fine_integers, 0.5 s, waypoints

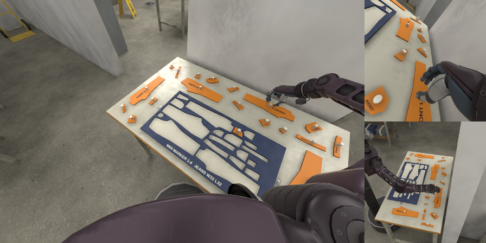R 463 -499 867, -1 1 -100, 95 32 0, 24, tips 12 21 105, 20 57 105, 5 58 105, -8 34 55, -18 33 50. Base. Camera 119 -13 1347, 53 -7 -85, -14 -99 0
46321,-49933,86704,-18280,-25455,-31,2360,1238,2107,10466,2010,5689,10491,550,5766,10495,-822,3416,5535,-1756,3292,4992,0,0,0

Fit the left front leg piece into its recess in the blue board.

48107,-52863,84455,-21851,-22524,53,2341,1238,2062,10455,2014,5695,10489,549,5768,10491,-826,3420,5477,-1733,3295,5003,-4,19,-1
